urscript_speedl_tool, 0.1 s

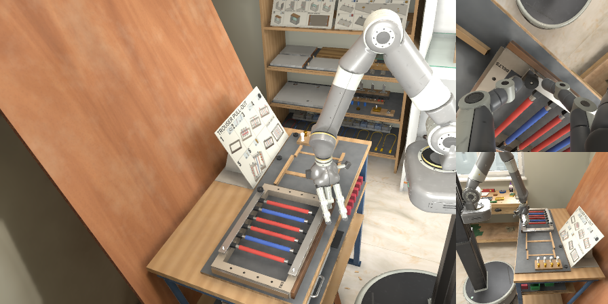R 223 1110 1200, 1 100 -4, 17 -4 -98, 31, tips 0 -28 176, 30 125 157, 0 26 178, -30 125 157. Base. Camera 2060, -7 58 81, 99 12 0

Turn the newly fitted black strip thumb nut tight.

speedl(in_tool([0.000, 0.000, 0.013, 0.00, 0.09, -2.26]), a=5)
rq_move(203)
set_thumb([0.000, 0.000, 0.000])
set_index([0.000, 0.000, 0.000])
set_middle([0.000, 0.000, 0.000])
set_ring([0.000, 0.000, 0.000])
set_base([0.000, 0.000, 0.00])
